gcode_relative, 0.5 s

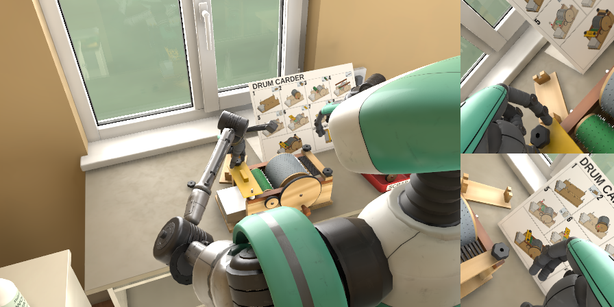R 597 -236 1013, -1 0 -100, 90 44 -1, 36, tips 15 22 125, 24 72 125, 6 73 125, -10 40 66, -21 39 60. L 605 72 991, -1 2 -100, -97 25 1, 6, tips -3 -32 124, 31 -61 125, 7 -44 69, -10 -42 62, -21 -40 56. Base. Camera -215 331 1655, 77 -22 -59, -31 -95 -5

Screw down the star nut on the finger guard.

T1 G91 G1 X0.0 Y0.0 Z0.0 A0.0 B0.0 C0.0 S36.0
T2 G91 G1 X0.0 Y0.0 Z0.0 A0.0 B0.0 C0.0 S14.0
T2 M100 (thumb) 17.9 3.2 -1.1
T2 M100 (index) -15.5 -2.9 -0.9
